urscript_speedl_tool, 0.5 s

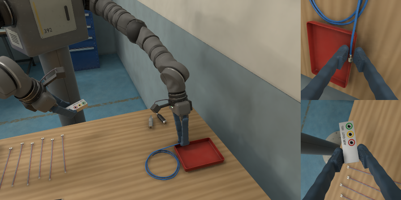R -277 438 541, 24 81 54, 70 24 -68, 27. L 133 566 524, 18 93 -33, -24 37 90, 11. Camera 1397, 1 59 81, 100 -1 0

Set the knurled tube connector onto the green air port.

speedl(in_tool([0.000, 0.000, 0.000, 0.00, 0.00, 0.00]), a=5) # right
rq_move(255) # right
speedl(in_tool([0.000, 0.000, 0.000, 0.00, 0.00, 0.00]), a=5) # left
rq_move(236) # left
